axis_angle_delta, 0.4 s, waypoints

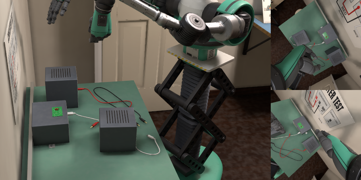R 549 -212 1221, -42 5 -91, 90 -9 -42, 30, tips 55 104 74, 27 143 97, 5 153 102, -18 145 97, -40 123 85. L 572 -53 1182, -19 -76 -63, -33 -55 77, 11, tips 15 -28 125, 15 -66 126, 7 -43 74, -10 -40 66, -22 -39 60. Base. Camera 1312 1096 1710, -57 -66 -49, -78 63 5

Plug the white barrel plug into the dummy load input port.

right position: 0.0 0.0 0.0; gripper: 2.9; thumb: 0.1 0.0 0.1; index: 0.0 0.0 0.0; middle: 0.0 -0.1 0.1; ring: 0.0 -0.1 0.1
left position: 0.0 0.0 0.1; gripper: 7.0; thumb: 0.0 4.0 -0.2; index: 0.0 -4.0 -0.2; middle: 0.0 0.0 0.0; ring: 0.0 0.0 -0.1; little: 0.0 0.0 0.0
base: 0.0 0.0 0.0
